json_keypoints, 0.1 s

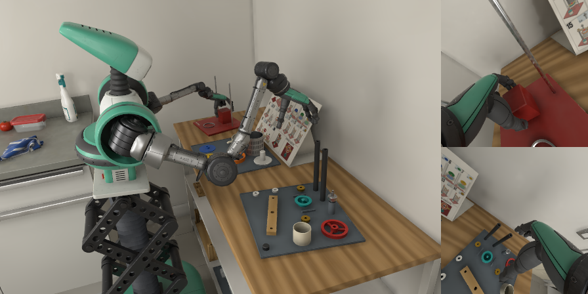R 578 -228 334, 0 0 -100, 100 0 0, 96, tips 15 -12 123, 21 106 124, 4 106 125, -13 107 122, -28 104 102. L 567 639 70, 17 2 -99, -97 -18 -17, 82, tips 15 2 124, 24 -95 126, 6 -95 125, -10 -40 66, -21 -39 60. Base. Camera 67 -1243 816, 21 87 -44, 96 -27 -8
{"right": {"points": [577.9, -227.5, 453.9, 519.8, -227.5, 334.0, 635.8, -227.5, 333.9], "thumb": [14.9, -12.0, 123.1], "index": [21.1, 105.6, 124.2], "middle": [3.9, 106.3, 125.3], "ring": [-12.6, 106.7, 121.6], "little": [-28.2, 104.3, 102.2]}, "left": {"points": [546.6, 636.7, 188.5, 517.0, 630.2, 61.7, 616.1, 648.6, 78.8], "thumb": [15.1, 1.8, 124.2], "index": [23.8, -95.4, 125.6], "middle": [5.9, -95.5, 125.3], "ring": [-9.6, -40.1, 66.4], "little": [-21.2, -39.1, 59.9]}, "base": [0.0, 0.0, 0.000]}

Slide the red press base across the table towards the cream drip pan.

{"right": {"points": [577.8, -227.6, 454.0, 519.7, -227.6, 334.0, 635.7, -227.6, 333.9]}, "left": {"points": [546.5, 636.2, 183.6, 516.9, 629.7, 56.7, 616.0, 648.2, 73.9], "thumb": [15.3, 1.8, 124.2], "index": [23.7, -94.8, 125.5], "middle": [5.9, -95.9, 125.3], "ring": [-9.7, -39.5, 65.9], "little": [-20.6, -39.1, 59.9]}}
